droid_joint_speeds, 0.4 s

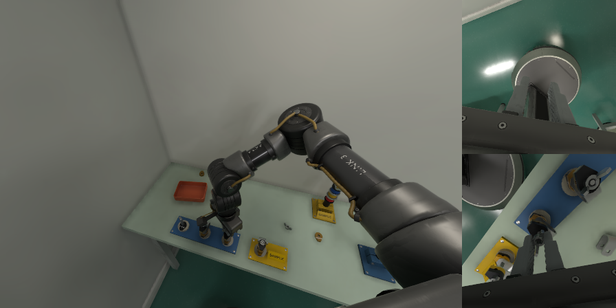R joints 88 5 -119 106 -62 -9 -107, 417 -62 108, 0 0 -100, 90 43 -1, 16. L joints -32 16 -17 135 21 -100 -147, 190 261 18, 0 0 -100, 50 -87 0, 30. Torso joints 826. Base. Camera 132 -15 748, 73 -15 -67, -21 -98 0

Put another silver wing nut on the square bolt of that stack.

[-0.01, -0.02, 0.00, -0.02, 0.01, 0.00, -0.04, 1.00, 0.00, -0.01, 0.01, 0.00, 0.03, 0.00, -0.04, 0.73, 0.000, 0.000, 0.000, 0.000]
